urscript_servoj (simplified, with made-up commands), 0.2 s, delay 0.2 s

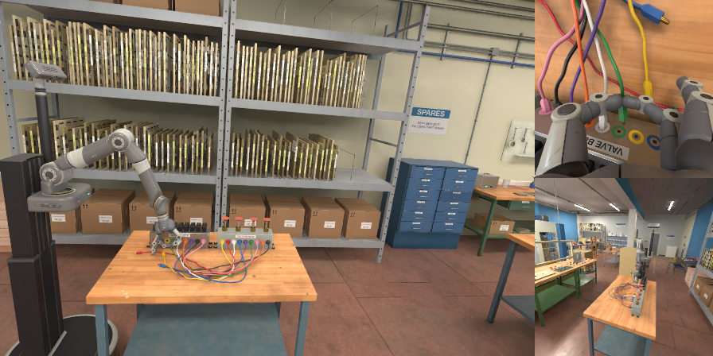R joints 8 54 10 107 123 -14 58, 633 -12 61, 24 -5 -97, -97 -2 -24, 0, tips 0 -13 159, 30 95 176, 0 7 161, -30 95 176. Torso joints 978. Base. Camera 862 -1673 925, 18 95 -24, 98 -17 8
servoj([0.1462, 0.9384, 0.1773, 1.8614, 2.1389, -0.2393, 1.0149])
rq_move(255)
set_thumb([0.000, -0.013, 0.159])
set_index([0.030, 0.095, 0.176])
set_middle([0.000, 0.007, 0.161])
set_ring([-0.030, 0.095, 0.176])
set_torso([0.978])
set_base([0.000, 0.000, 0.0000])

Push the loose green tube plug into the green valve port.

servoj([0.0794, 0.9423, 0.1371, 1.8564, 2.1515, -0.2346, 1.0745])
set_thumb([0.000, 0.002, 0.148])
set_middle([0.000, -0.017, 0.144])
set_ring([-0.030, 0.094, 0.177])
set_base([0.000, 0.000, 0.0002])
